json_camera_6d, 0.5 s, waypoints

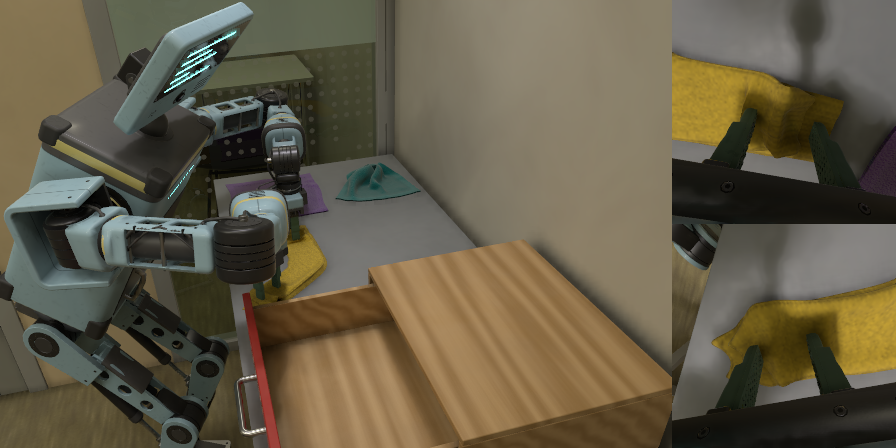R -157 149 1304, 4 87 50, 59 -42 69, 44. L -118 16 1528, 5 87 49, -31 -46 83, 52. Base. Camera 793, -5 -87 -50
{"right": {"position": [-0.157, 0.149, 1.304], "rotation": [-0.807, -0.264, 0.528, 0.589, -0.421, 0.690], "gripper": 0.044}, "left": {"position": [-0.118, 0.016, 1.528], "rotation": [-0.949, 0.194, -0.248, -0.311, -0.455, 0.834], "gripper": 0.052}, "base": [0.000, 0.000, 0.000]}

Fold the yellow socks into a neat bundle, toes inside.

{"right": {"position": [-0.158, 0.116, 1.270], "rotation": [-0.807, -0.264, 0.528, 0.589, -0.421, 0.690], "gripper": 0.044}, "left": {"position": [-0.111, -0.011, 1.476], "rotation": [-0.978, 0.141, -0.154, -0.203, -0.478, 0.854], "gripper": 0.052}, "base": [0.000, 0.000, 0.000]}
